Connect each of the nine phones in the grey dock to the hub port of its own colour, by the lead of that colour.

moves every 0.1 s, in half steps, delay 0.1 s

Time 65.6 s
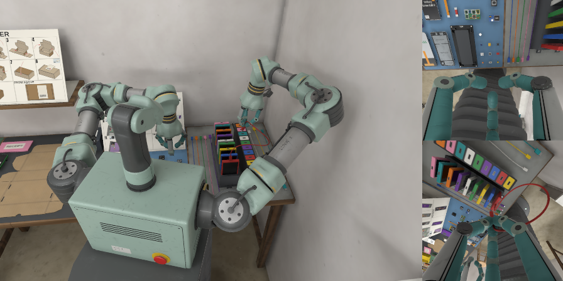C540 R538666469488599503506504400000t500493647i507503648m493504648e577601403 L465681446501600502581498559022t500520633i516490632m484491633e397633461

R556592525485572474500
R541602519489552479500 L498500498
R526610511494532487500e497568543
R511616505497516492500e506578535
R504608500
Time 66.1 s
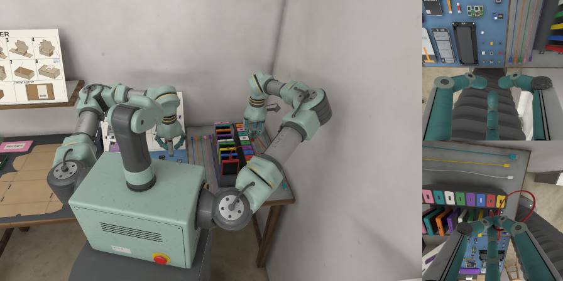C540 R548685474503600496467498406000t500493647i507503648m493504648e573607412 L464682446500600500580500561022t500520633i516490632m484491633e397634461

R500590498
R498564496
R498538496
hold
hold
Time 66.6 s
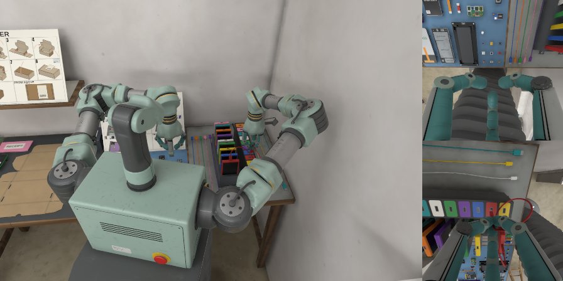C540 R548700474504600496465498406000t500493647i507503648m493504648e575618415 L464682446500600500580500561022t500520633i516490632m484491633e397634461

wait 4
R496496499
hold
hold
R500504500497516506500
R502514502493530511500
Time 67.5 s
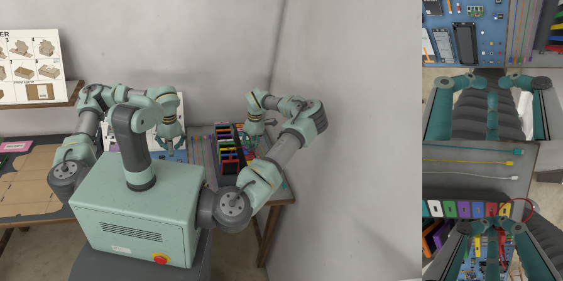C540 R548701474504600496465498406000t500493647i507503648m493504648e575619416 L464682446500600500580500561022t500520633i516490632m484491633e397634461

R500520502492534513500
R498520500493526509500
R496518499
R496516499
R496514497
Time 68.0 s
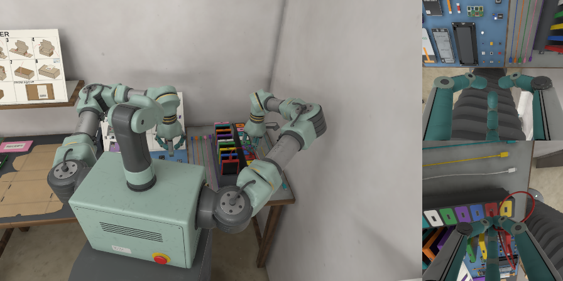C540 R548704475497600492451491413000t500493647i507503648m493504648e575623417 L464682446500600500580500561022t500520633i516490632m484491633e397634461

R498512498500502500500
hold
hold
hold
R497512494
